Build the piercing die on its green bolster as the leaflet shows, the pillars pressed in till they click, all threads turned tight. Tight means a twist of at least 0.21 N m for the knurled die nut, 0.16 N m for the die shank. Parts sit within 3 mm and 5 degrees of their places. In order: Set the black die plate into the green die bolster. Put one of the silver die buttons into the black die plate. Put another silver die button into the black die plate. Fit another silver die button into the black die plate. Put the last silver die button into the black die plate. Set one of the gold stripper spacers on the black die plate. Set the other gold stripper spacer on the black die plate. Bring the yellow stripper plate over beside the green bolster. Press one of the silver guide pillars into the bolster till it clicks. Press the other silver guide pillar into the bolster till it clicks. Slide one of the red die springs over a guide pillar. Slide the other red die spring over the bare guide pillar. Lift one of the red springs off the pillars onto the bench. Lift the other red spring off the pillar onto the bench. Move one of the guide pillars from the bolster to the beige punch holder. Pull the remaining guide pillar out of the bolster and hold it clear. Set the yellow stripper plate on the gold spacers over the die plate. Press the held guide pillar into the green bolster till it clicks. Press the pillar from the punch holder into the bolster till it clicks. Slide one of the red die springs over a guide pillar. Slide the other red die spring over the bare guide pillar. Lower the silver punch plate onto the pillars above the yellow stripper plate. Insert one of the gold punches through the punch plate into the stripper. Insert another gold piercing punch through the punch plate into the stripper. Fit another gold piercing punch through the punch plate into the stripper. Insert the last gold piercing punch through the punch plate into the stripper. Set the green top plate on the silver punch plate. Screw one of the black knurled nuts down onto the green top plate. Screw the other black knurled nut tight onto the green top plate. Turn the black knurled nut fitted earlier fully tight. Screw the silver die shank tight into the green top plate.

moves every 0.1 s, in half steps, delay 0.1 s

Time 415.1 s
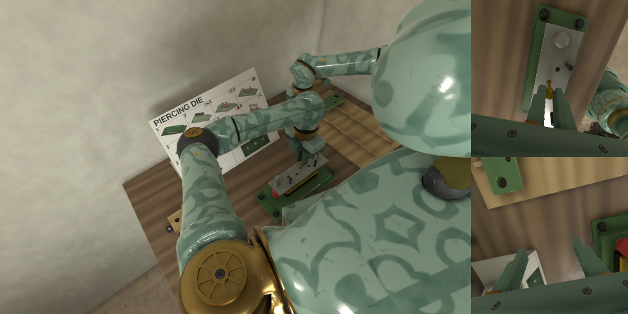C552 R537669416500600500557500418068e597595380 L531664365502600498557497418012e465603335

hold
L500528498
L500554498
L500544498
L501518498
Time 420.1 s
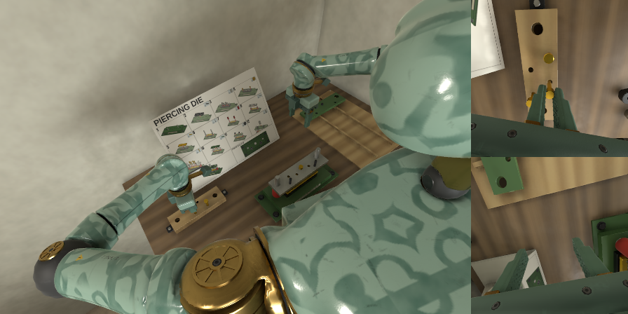C552 R537669416500600500557500418068e597595380 L441680340500600501535501406012e412605276

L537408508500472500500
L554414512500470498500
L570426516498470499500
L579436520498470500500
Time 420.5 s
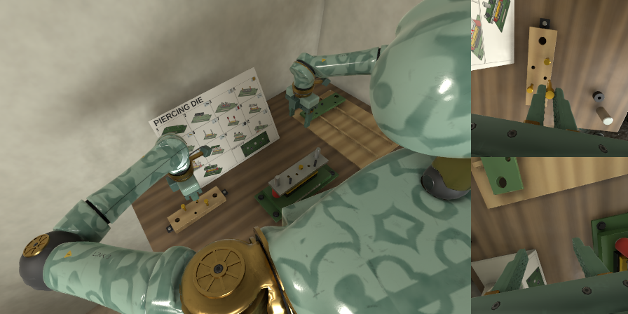C552 R537669416500600500557500418068e597595380 L449661341500600502551501414013e411598279

L585446521500470500500
L592452521500470498500
L593462521500472498500
L596468522500470500500
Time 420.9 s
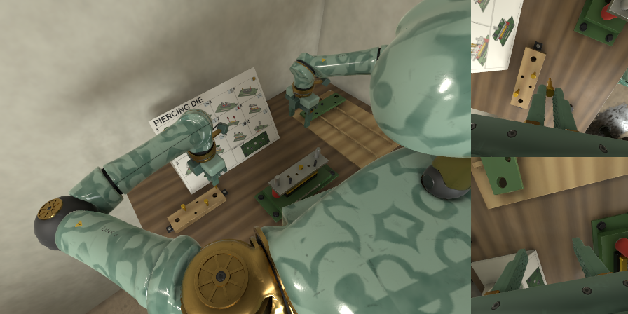C552 R537669416500600500557500418068e597595380 L464651345500600501567501426012e415593294

L598476522500470500500
L598480524500470498500
L600488523500470498500
L598496524502470500500
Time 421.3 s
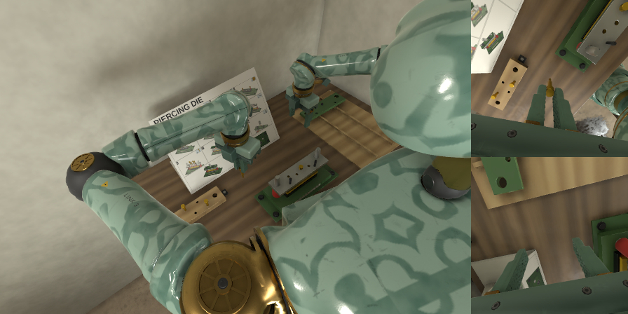C552 R537669416500600500557500418068e597595380 L488644350500600500583500444012e426587312

L600508523502470500500e574498567
L598520522501472498500
L589538520501472498500
L576552519502472500500
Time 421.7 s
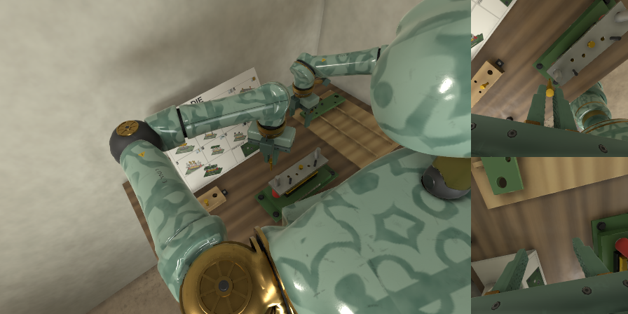C552 R537669416500600500557500418068e597595380 L509646355500600500593500464012e443585326

L550556513502476500500
L524552507501482498500
L506532501501490498500
hold
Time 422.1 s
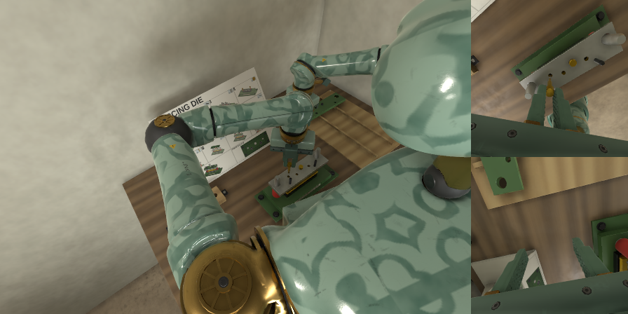C552 R537669416500600500557500418068e597595380 L521657358500600501598500481012e454591332

hold
hold
L500508500502500501500
L500516502505500503500
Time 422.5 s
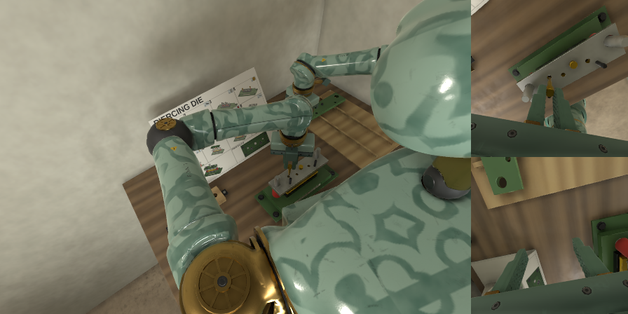C552 R537669416500600500557500418068e597595380 L521658358500600501598500482012e453592332

L502516500504500501500
L500510500
L500510500
L500510500
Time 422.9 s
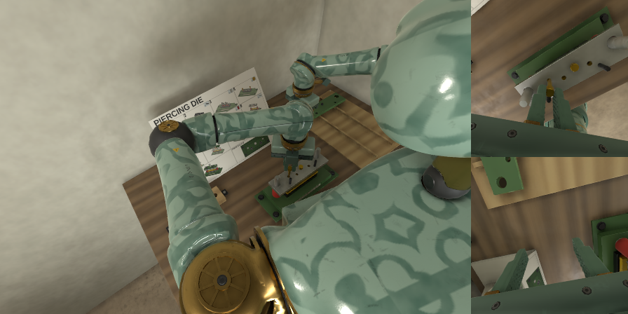C552 R537669416500600500557500418068e597595380 L521661358499600503598501482012e454594332

hold
L500502500
hold
hold
L500528498
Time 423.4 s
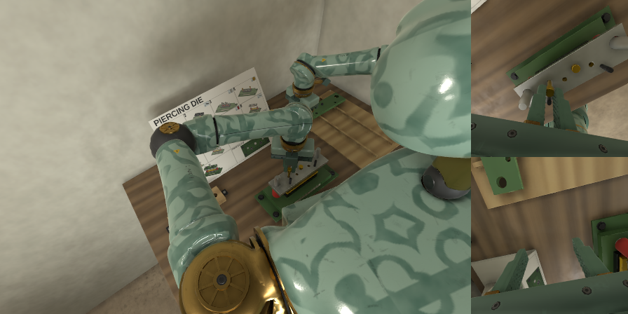C552 R537669416500600500557500418068e597595380 L521663358499600503598501482012e454595332

L500554498e505544495
L500546500e505538495
L500518500e503518497
L500504500
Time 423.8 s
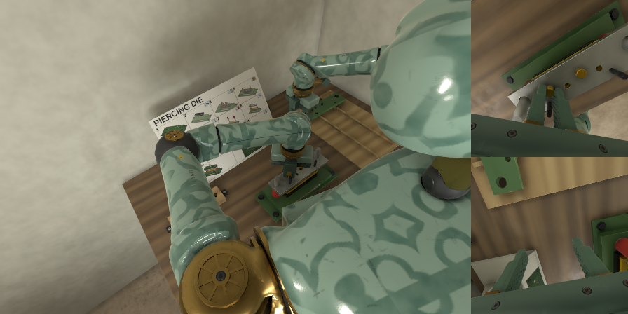C552 R537670416500600500557500418068e597595380 L521671358499600503598501482012e455601331

L500502500500500500512
L500500500
hold
hold
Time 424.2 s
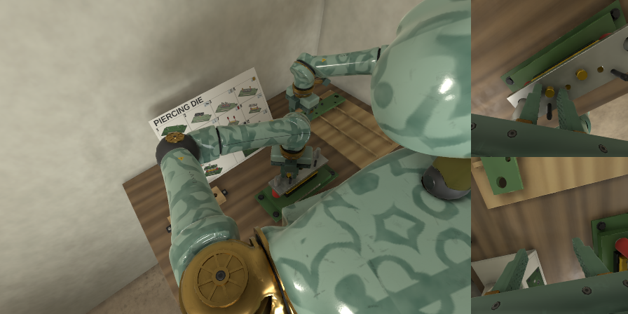C552 R537669416500600500557500418068e597595380 L521671358499600503598501482024e455602331

L500494498
L495472497500504500500
L487448497500510500500
L463432492500516500500
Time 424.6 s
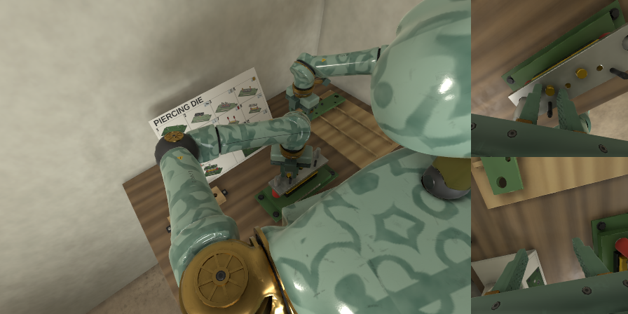C552 R537669416500600500557500418068e597595380 L520670358499600503598501482024e454600331

L437430486500522500500
L416446483498524500500
L401466481498524500500
L396484480498522500500e418504431
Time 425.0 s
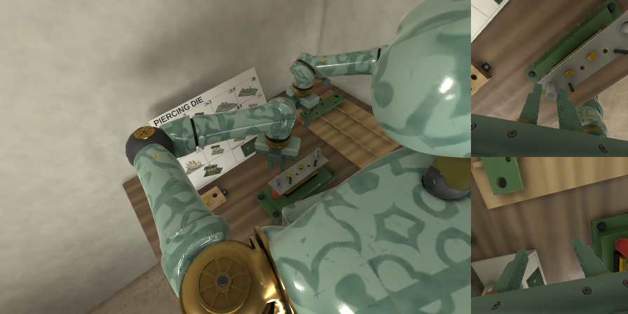C552 R537669416500600500557500418068e597595380 L508656356500600503594501467024e442591326

L394496478498522500504e424510426
L392508479499524502500e432512422
L392514481499524502500
L394518480498524500500
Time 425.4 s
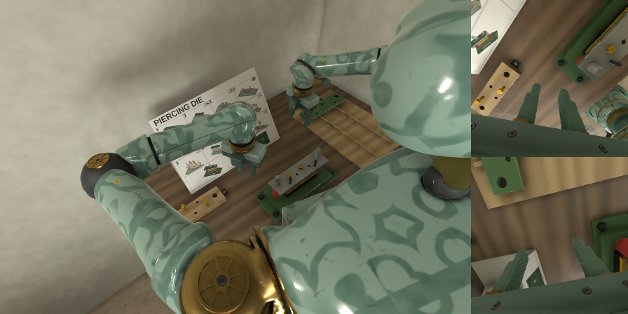C552 R537669416500600500557500418068e597595380 L486654352501600503587501451028e425592310

L394522480498522500500
L396528480499522502500
L398532479500522502500
L403538480500524500500
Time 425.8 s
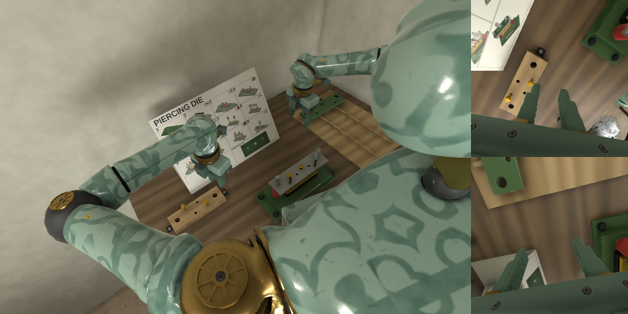C552 R537669416500600500557500418068e597595380 L463659348501600502578501437028e415596293

L403542482498524500500
L405550482499524502500
L414554484500522502500
L438554488500518502500
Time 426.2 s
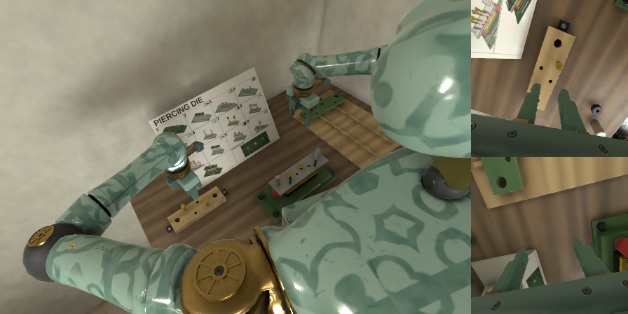C552 R537669416500600500557500418068e597595380 L444667345501600501567500426028e411599279

L461548493500514502500
L483528496500508502500
hold
hold
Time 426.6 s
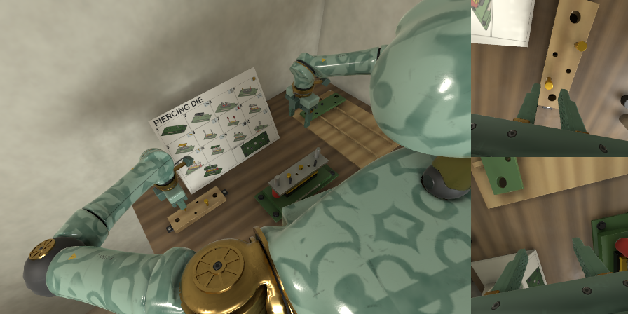C552 R537669416500600500557500418068e597595380 L432678343500600501557500418028e411602276

L502498500500500500500
hold
L502502500
L502516500
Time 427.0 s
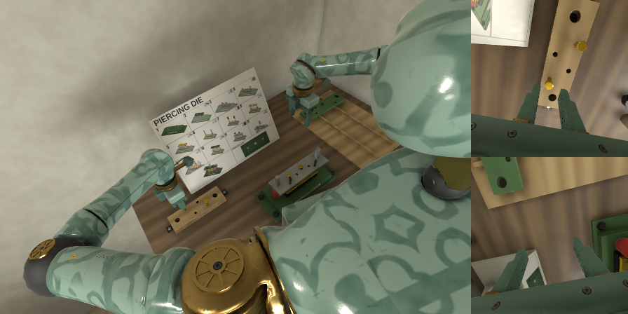C552 R537669416500600500557500418068e597595380 L432678342500600501557501418028e411602276

L500530500
L500532500
L500524500
L501514498
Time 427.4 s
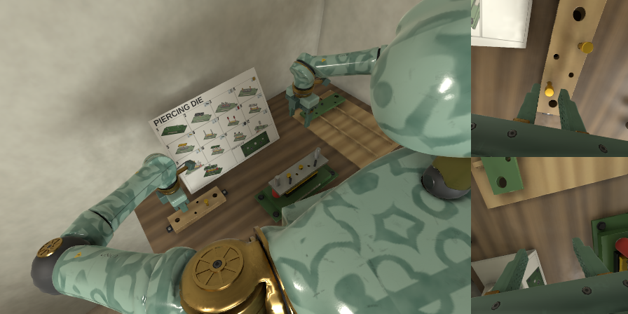C552 R537669416500600500557500418068e597595380 L432684343500600500557500418028e412604277

L500504498500500500472
L500498498
L500496500
hold
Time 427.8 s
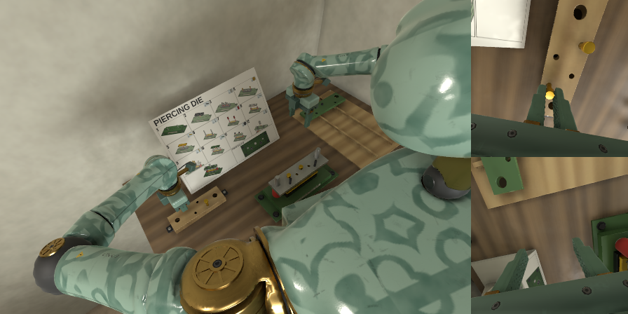C552 R537669416500600500557500418068e597595380 L432685342500600500557500418012e412605277

L500494500
L502476500
L502454500
L511428502
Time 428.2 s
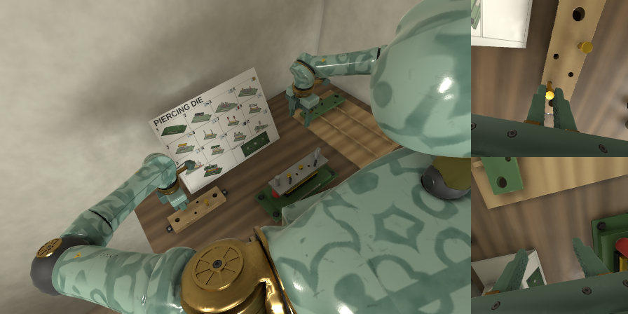C552 R537669416500600500557500418068e597595380 L432683343500600501557500418012e412604277

L523410503
L545410506
L564418511
L577428514
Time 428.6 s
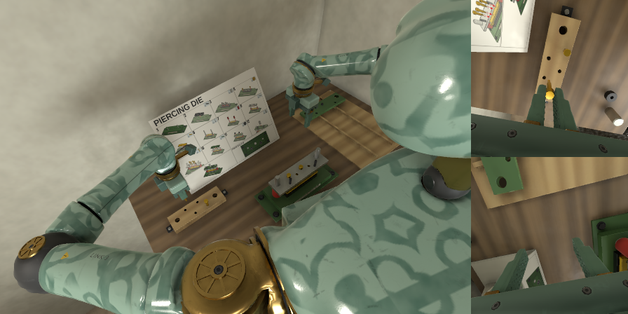C552 R537669416500600500557500418068e597595380 L439664344500600501557501418012e411598277

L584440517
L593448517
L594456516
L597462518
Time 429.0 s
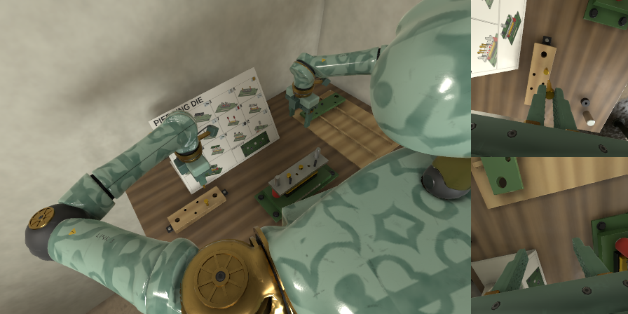C552 R537669416500600500557500418068e597595380 L457651347500600500557501418012e413593287

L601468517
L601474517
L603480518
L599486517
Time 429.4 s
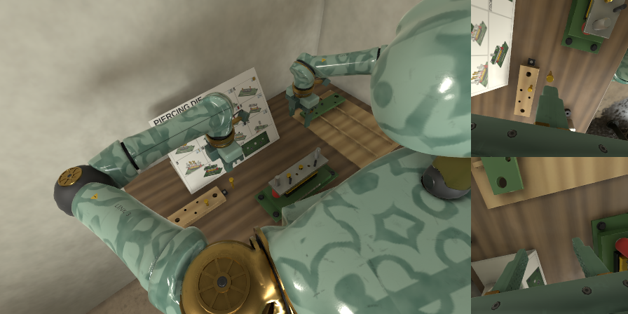C552 R537669416500600500557500418068e597595380 L479645351500600500557500418000e420589304

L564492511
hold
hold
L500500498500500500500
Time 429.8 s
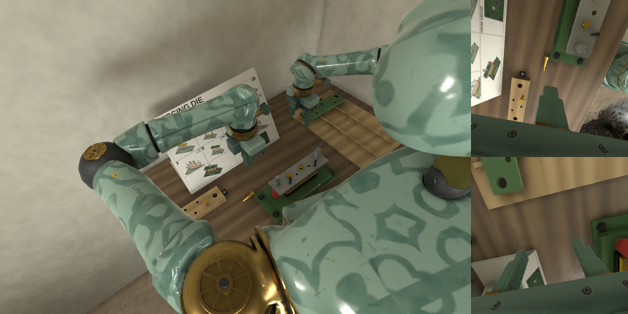C552 R537669416500600500557500418068e597595380 L490644353500600500557500418000e428587314

L502502500
L498518500
L494542499
L492570500
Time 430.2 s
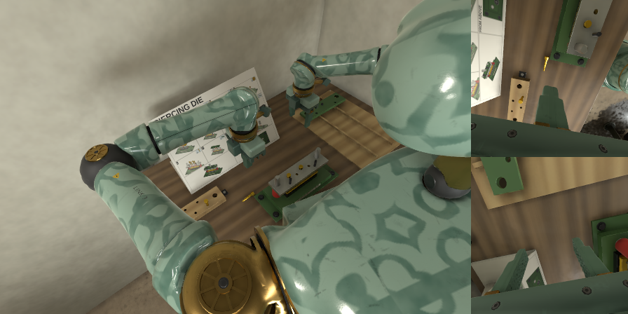C552 R537669416500600500557500418068e597595380 L490647353499600500557500418000e429588314

L490588502502498500500
L492598502
L492602502
L492600502
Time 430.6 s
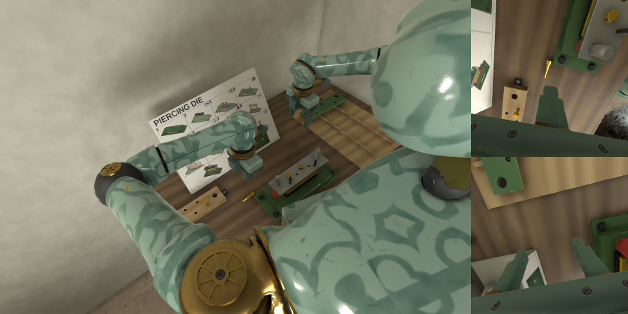C552 R537669416500600500557500418068e597595380 L488666353500600500558500418000e429600312

L492598502502498500522
L496582501
L498564500
L500534500
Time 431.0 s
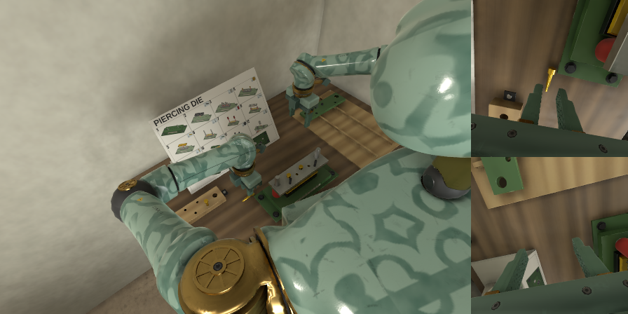C552 R537669416500600500557500418068e597595380 L486685354500600500559500419022e431613310

L500512498
hold
hold
L500522500
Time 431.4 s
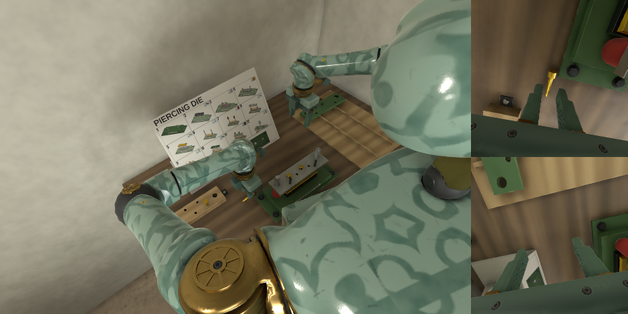C552 R537669416500600500557500418068e597595380 L486688354500600501559501419022e432615309

L502544501500502500500
L502542500
L500524500500502500500
L500512500
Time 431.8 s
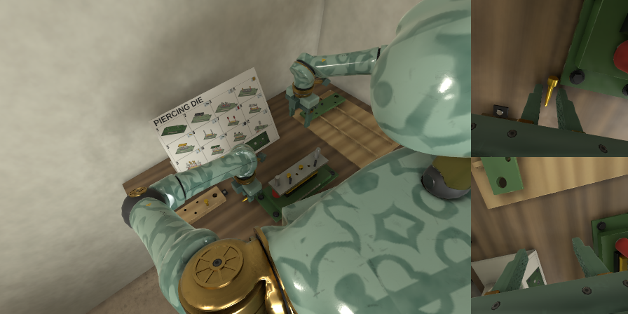C552 R537669416500600500557500418068e597595380 L486696354500600500558500418022e434619308

hold
hold
L502500500500500500478
hold
hold
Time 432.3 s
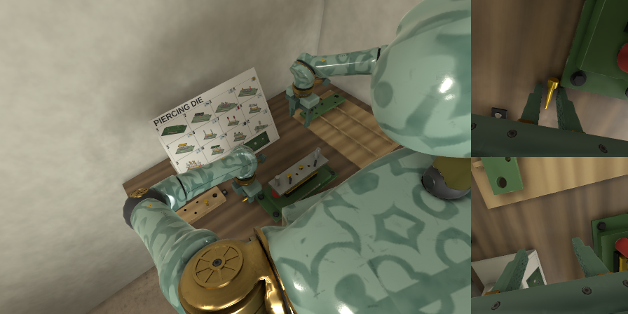C552 R537669416500600500557500418068e597595380 L486697354500600500558500418013e434620308

L500500498
L500498498
L496494499500496500500
L492488500500490500500
L486488501500478500500
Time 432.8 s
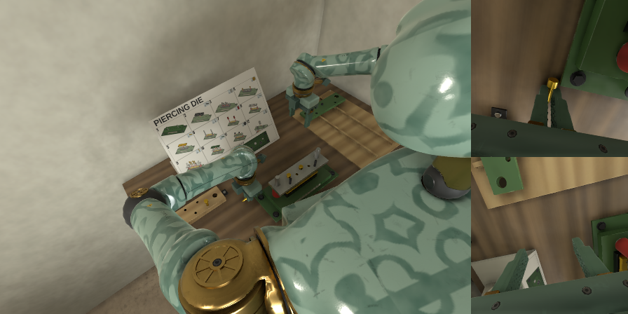C552 R537669416500600500557500418068e597595380 L486696354500600500559500419006e434620308

L478492503500470500500
L474498502500466500500
L474504502500464500500
L482508502500474500500
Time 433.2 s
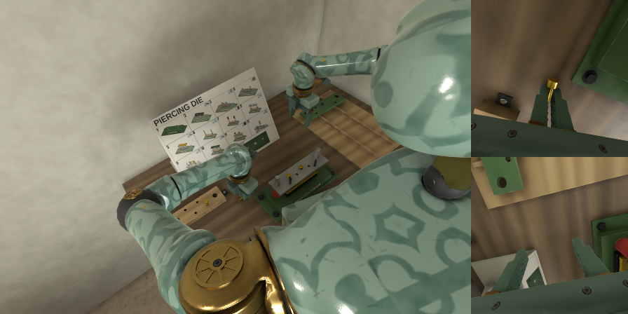C552 R537669416500600500557500418068e597595380 L481695355500600500574500432006e432618307

L490508500500486500500
L496506499
L500502500502498500500
hold
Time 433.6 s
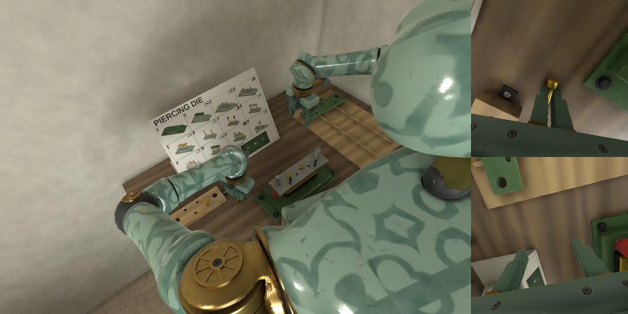C552 R537669416500600500557500418068e597595380 L479697355500600500582500442006e431619305

hold
L500500498500500500518
hold
hold
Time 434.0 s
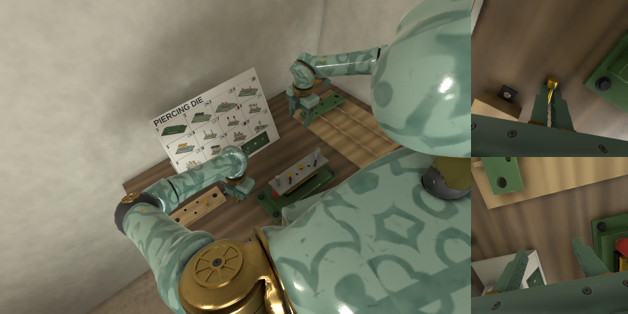C552 R537669416500600500557500418068e597595380 L479697355500600501582500443006e431619305

hold
L500496500
L500482500497500503500
L502468500491500506500
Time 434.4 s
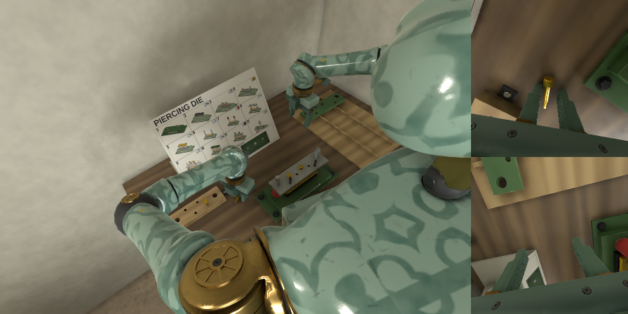C552 R537669416500600500557500418068e597595380 L479696355500600501582500443024e431619305

L505466503482500511500
L506472507475500516500
L509474510472500519500
L510474514472500519500
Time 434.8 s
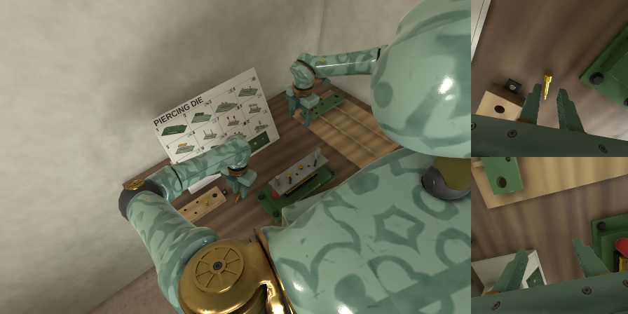C552 R537669416500600500557500418068e597595380 L479690356493599489582500443024e435614313

L510478516472500519500
L512480516472500521500
L515488519474500521500
L515496519474500519504
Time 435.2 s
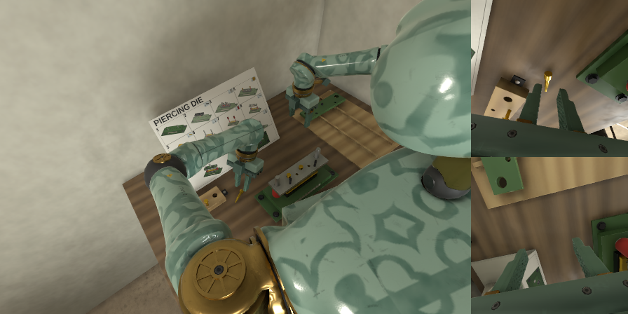C552 R537669416500600500557500418068e597595380 L482686359479593469582500443024e448610325

L509506512477500516500
L505510505484500512500
L502508500493500506500
hold
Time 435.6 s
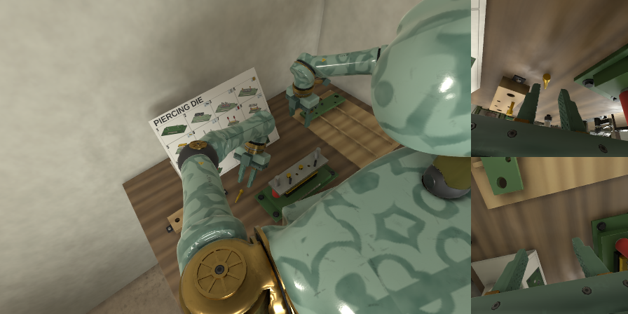C552 R537669416500600500557500418068e597595380 L484686362468583454582500443028e465611332

hold
hold
hold
hold
L485522489500486500500
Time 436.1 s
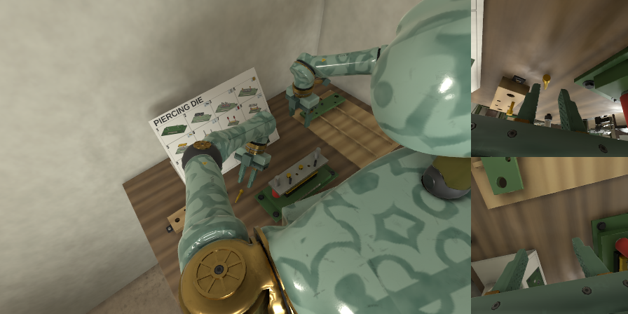C552 R537669416500600500557500418068e597595380 L484687362468582453582500443028e466612332

L473542480500474500500
L474542479500480500500
L486526485
L496512491
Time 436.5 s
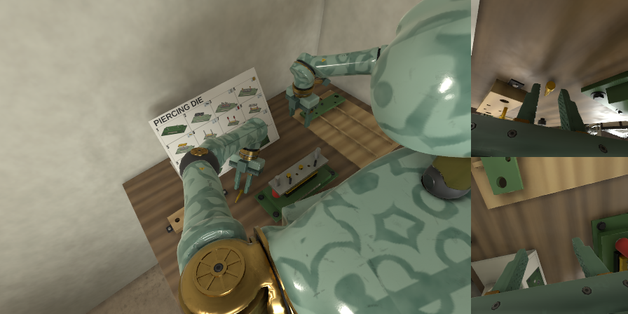C552 R537669416500600500557500418068e597595380 L480693359473582450588500453028e464615330

L499504496500500500472
L500500498
hold
hold
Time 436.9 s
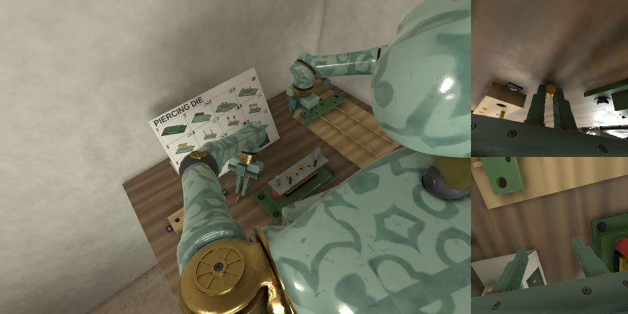C552 R537669416500600500557500418068e597595380 L479695358474582449589500454012e463616329

L500496500
L498478499507500496500
L493460498519500491500
L476444493533500484500
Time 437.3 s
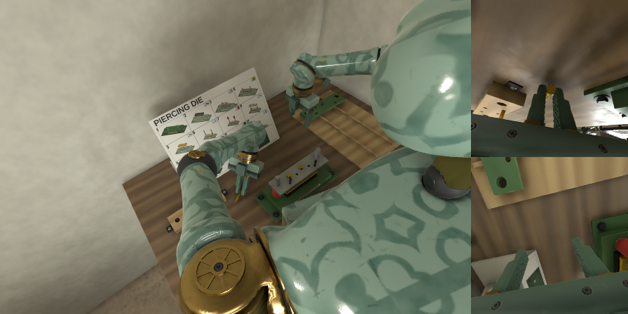C552 R537670416500600500557500418068e597595380 L479694358475584451589500454012e460615329

L462434489545500475500
L449432486555500470500
L440434484558500467500
L434442483558500467500
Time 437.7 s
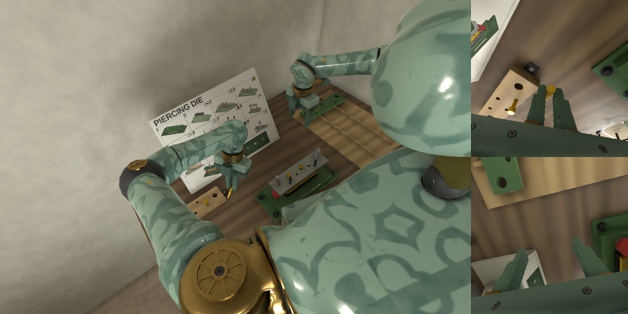C552 R537670416500600500557500418068e597595380 L473682357487596476589500453012e432606314

L427448480558498469500
L419460480558498469500
L417474479560500469500
L424506481560502469500
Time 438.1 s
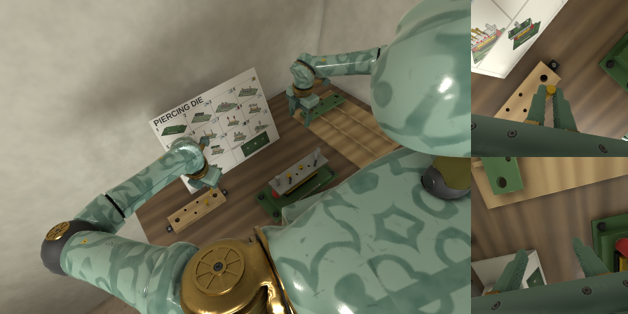C552 R537669416500600500557500418068e597595380 L456670353513596523589500454012e412603279

L435536485560502469500
L452548489552500475500
L476546493538498480500
L487536499524498488500
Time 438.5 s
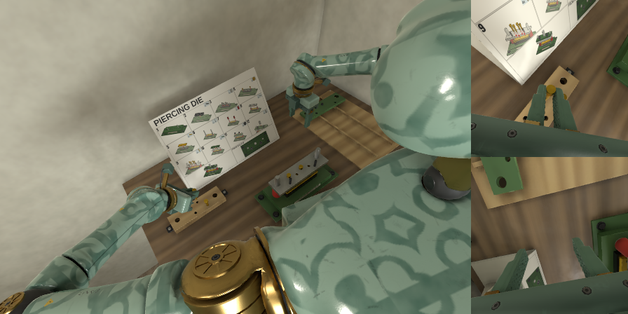C552 R537669416500600500557500418068e597595380 L443674349532574559588500452012e410600254

L492518500512496497500
hold
hold
hold
